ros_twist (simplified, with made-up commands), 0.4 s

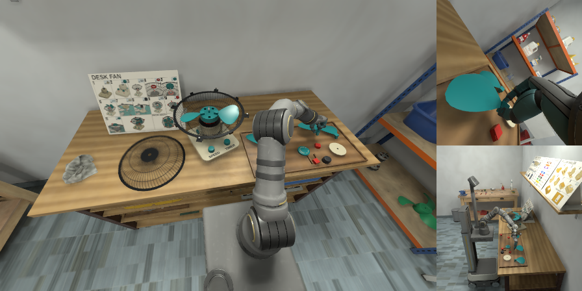R 434 -415 79, -16 -35 -92, 7 -94 34, 4, tips 13 26 104, 15 49 106, 5 37 55. Base. Head -9 53. Camera 13 147 607, 60 -9 -79, -15 -99 0

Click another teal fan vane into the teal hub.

twist: {linear: {x: 0.042, y: 0.199, z: 0.123}, angular: {x: 0.14, y: -0.06, z: 0.20}}
gripper: {position: 0.000}
thumb: {thumb_x: 0.000, thumb_y: 0.000, thumb_z: 0.000}
index: {index_x: 0.000, index_y: 0.000, index_z: 0.000}
middle: {middle_x: 0.000, middle_y: 0.003, middle_z: -0.004}
cmd_vel: {linear: {x: 0.000, y: 0.000}, angular: {z: 0.000}}
head: {pan: 0.00, tilt: 0.00}
